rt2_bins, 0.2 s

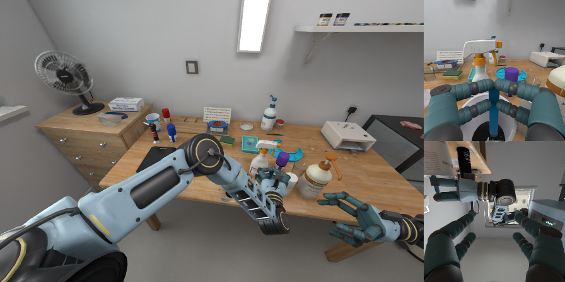R 422 -205 216, -17 98 0, -98 -17 0, 66, tips 19 -41 131, 19 41 131, -19 41 131, -19 -42 131. L 580 -51 153, 99 8 -9, 8 -100 0, 0, tips 19 7 108, 19 -8 108, -19 -12 109, -19 11 109. Base. Head 23 39. Camera 133 30 619, 71 30 -63, 39 -92 0

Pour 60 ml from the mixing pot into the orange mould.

0 128 128 128 128 128 128 103 128 128 128 128 128 128 128 128 128 128 128 128 122 141 128 128 128 128 255 128 126 126 128 132 125 128 132 126 128 125 126 128 128 128 128 128
